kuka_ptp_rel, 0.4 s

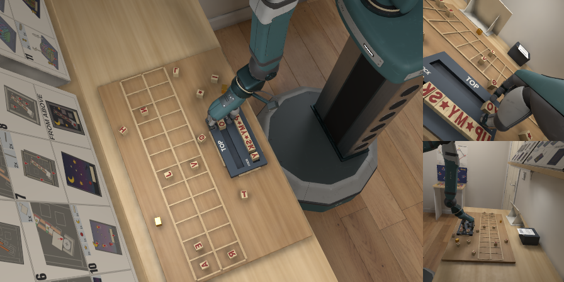R joints -3 58 126 -41 1, 494 41 48, 0 2 -100, 100 4 0, 18, tips 15 24 124, 15 70 125, 7 44 73. Torso joints 779. Base. Camera 753 526 1206, -17 -35 -92, -92 38 2

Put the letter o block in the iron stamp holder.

PTP_REL {A1 1.16, A2 -4.33, A3 4.81, A4 -0.17, A5 -3.55}
GRIP(12.8)
SET_index({index_x 0.0, index_y -0.9, index_z 0.0})
SET_middle({middle_x 0.1, middle_y -0.1, middle_z -2.4})
